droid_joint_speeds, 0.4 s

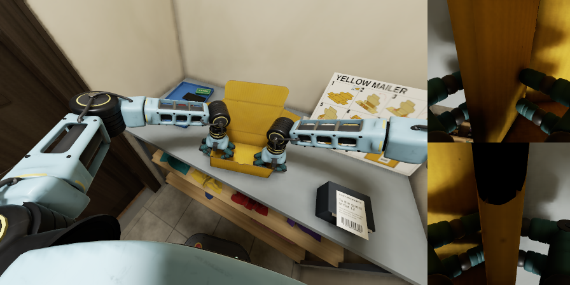R joints 101 27 -125 97 -86 67 -23, 459 -142 820, 0 -13 -99, 0 -99 13, 5, tips 18 -18 107, 19 4 106, -19 4 106, -19 -17 105. L joints 85 30 -99 97 -96 79 -22, 457 84 845, 0 0 -100, -1 -100 0, 37, tips 19 27 111, 19 -26 111, -19 -27 111, -19 26 111. Torso joints 666. Base. Head 14 52. Camera 122 19 1360, 60 14 -78, 23 -97 0

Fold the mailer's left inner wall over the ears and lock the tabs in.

[0.00, 0.00, 0.00, 0.00, 0.00, 0.00, 0.00, 1.00, 0.000, 0.000, 0.000, 0.000, 0.000, 0.000, 0.000, 0.000, 0.000, 0.000, 0.000, 0.000, -0.01, 0.00, -0.01, -0.01, -0.01, -0.01, -0.01, 0.67, 0.000, 0.000, 0.000, 0.000, 0.000, 0.000, 0.000, 0.008, -0.005, 0.000, 0.000, 0.000, 0.000, 0.000, 0.000, 0.000, 0.00, 0.00]
